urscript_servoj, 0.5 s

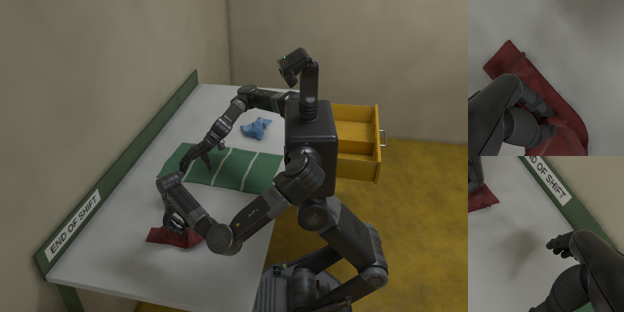R joints 75 48 -84 125 40 -71 65, 447 -114 931, 9 3 -100, 95 30 9, 96, tips 15 -12 123, 21 106 124, 4 106 125, -12 106 122, -28 104 102. L joints 53 23 -50 85 52 -105 38, 451 128 841, -61 7 -79, -78 10 61, 4, tips 12 -35 125, 20 -52 126, 4 -55 126, -13 -48 122, -27 -49 110. Torso joints 300. Base. Camera 101 1240 1932, 11 -82 -56, -99 -10 -5
servoj([1.3124, 0.8418, -1.4620, 2.1888, 0.6915, -1.2310, 1.1385]) # right
rq_move(0) # right
set_thumb([0.015, -0.012, 0.123]) # right
set_index([0.021, 0.106, 0.124]) # right
set_middle([0.004, 0.106, 0.125]) # right
set_ring([-0.012, 0.106, 0.122]) # right
set_little([-0.028, 0.104, 0.102]) # right
servoj([0.9202, 0.3973, -0.8800, 1.4883, 0.9076, -1.8359, 0.6564]) # left
rq_move(245) # left
set_thumb([0.012, -0.035, 0.125]) # left
set_index([0.020, -0.052, 0.126]) # left
set_middle([0.004, -0.055, 0.126]) # left
set_ring([-0.013, -0.048, 0.122]) # left
set_little([-0.027, -0.049, 0.110]) # left
set_torso([0.300])
set_base([0.000, 0.000, 0.0000])

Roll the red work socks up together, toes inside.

set_index([0.021, 0.106, 0.125]) # right
set_middle([0.004, 0.107, 0.125]) # right
servoj([0.9171, 0.4011, -0.8796, 1.4915, 0.9074, -1.8347, 0.6556]) # left
rq_move(228) # left
set_thumb([0.015, -0.030, 0.124]) # left
set_index([0.021, -0.065, 0.126]) # left
set_middle([0.004, -0.067, 0.126]) # left
set_ring([-0.013, -0.064, 0.122]) # left
set_little([-0.029, -0.069, 0.110]) # left
